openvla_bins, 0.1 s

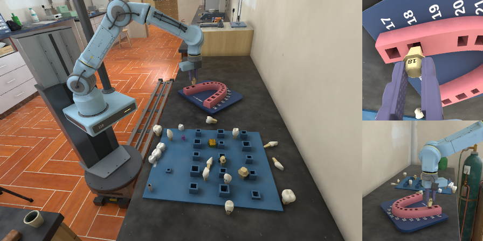R 71 -224 939, 6 79 61, 91 -29 30, 17. Camera 491, -6 -79 -61

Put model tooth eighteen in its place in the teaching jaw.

128 129 128 128 128 128 0
